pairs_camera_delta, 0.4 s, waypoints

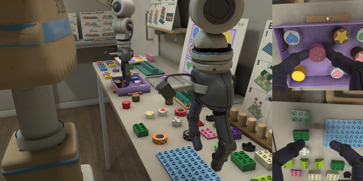R 121 106 427, 5 94 33, -26 -31 91, 43, tips 0 -30 146, 0 29 146. L -44 -43 1096, 4 94 33, -26 -31 92, 25, tips 0 21 146, 0 -21 146. Base. Camera 363, -5 -94 -33

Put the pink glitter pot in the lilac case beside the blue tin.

R: position x=+0 y=-1 z=+0 rotation rx=+0.1 ry=+0.0 rz=-0.1 grip=+1 thumb thumb_x=+0 thumb_y=+1 thumb_z=-1 index index_x=+0 index_y=+0 index_z=+0 | L: position x=+1 y=+15 z=+5 rotation rx=+0.0 ry=-0.1 rz=-0.6 grip=-15 thumb thumb_x=+0 thumb_y=-10 thumb_z=-4 index index_x=+0 index_y=+15 index_z=-6
